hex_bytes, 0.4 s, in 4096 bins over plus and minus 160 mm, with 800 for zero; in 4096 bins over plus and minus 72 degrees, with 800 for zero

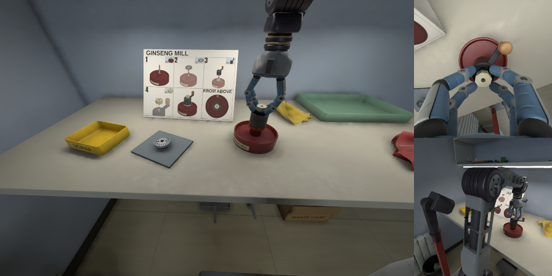R 172 180 408, 0 100 -1, 88 0 -47, 24, tips 19 -20 147, 18 19 147, -18 20 147, -18 -20 147. Camera 317, 0 60 80, 100 0 0

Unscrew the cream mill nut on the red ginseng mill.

8048018028097FFC58E937FF8598008007A07FC8007948018008677FE
